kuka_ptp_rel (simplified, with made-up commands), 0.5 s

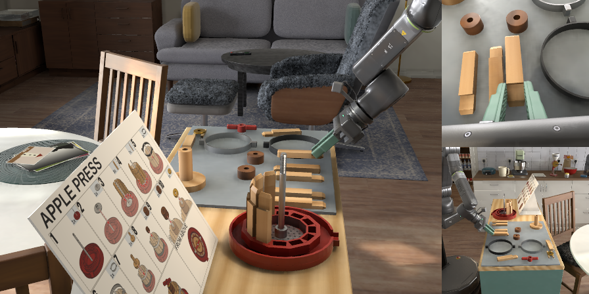R joints 25 48 87 69 38 -106, 603 -143 52, 60 35 -72, 45 -89 -5, 23. Torso joints 506. Base. Camera 33 1027 561, 56 -75 -36, -80 -59 -1

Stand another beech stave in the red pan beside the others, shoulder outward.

PTP_REL {A1 -7.12, A2 -4.37, A3 -0.74, A4 -15.81, A5 6.91, A6 42.37}
GRIP(0.0)
